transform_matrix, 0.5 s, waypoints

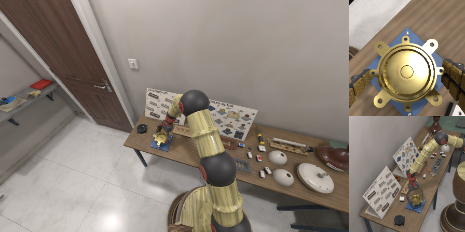R 545 344 70, -22 34 -91, 84 55 0, 124. Base. Camera 58 202 958, 64 4 -77, 7 -100 0
matrix: -0.500 0.837 -0.223 0.545 0.765 0.547 0.338 0.344 0.406 -0.002 -0.914 0.070; gripper: 0.124
base: 0.000 0.000 0.000

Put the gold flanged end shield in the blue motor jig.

matrix: -0.498 0.838 -0.222 0.548 0.766 0.545 0.340 0.344 0.406 -0.001 -0.914 0.052; gripper: 0.115
